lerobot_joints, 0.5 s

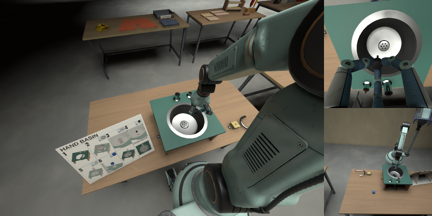R joints 15 2 131 3 41 -74, 311 -84 265, -1 0 -100, 55 84 0, 19, tips 0 -19 144, 14 9 143, -16 9 143. Torso joints 285. Base. Camera 41 190 784, 54 -16 -83, -28 -96 0
{"j1.pos": 14.9, "j2.pos": 1.8, "j3.pos": 130.9, "j4.pos": 2.8, "j5.pos": 41.0, "j6.pos": -73.7, "grip.pos": 13, "thumb_x.pos": 0.0, "thumb_y.pos": -18.7, "thumb_z.pos": 144.1, "index_x.pos": 13.9, "index_y.pos": 8.5, "index_z.pos": 143.3, "middle_x.pos": -15.6, "middle_y.pos": 8.5, "middle_z.pos": 143.0, "t1.pos": 285.0, "forward.pos": 0.0, "left.pos": 0.0, "turn_left.pos": 0.0}

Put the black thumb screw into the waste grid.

{"j1.pos": 9.5, "j2.pos": 8.0, "j3.pos": 133.4, "j4.pos": 3.1, "j5.pos": 32.1, "j6.pos": -72.2, "grip.pos": 3, "thumb_x.pos": 0.0, "thumb_y.pos": -3.7, "thumb_z.pos": 136.5, "index_x.pos": -4.7, "index_y.pos": -2.6, "index_z.pos": 131.4, "middle_x.pos": 1.7, "middle_y.pos": -1.3, "middle_z.pos": 132.9, "t1.pos": 284.9, "forward.pos": 0.0, "left.pos": -0.2, "turn_left.pos": 0.0}
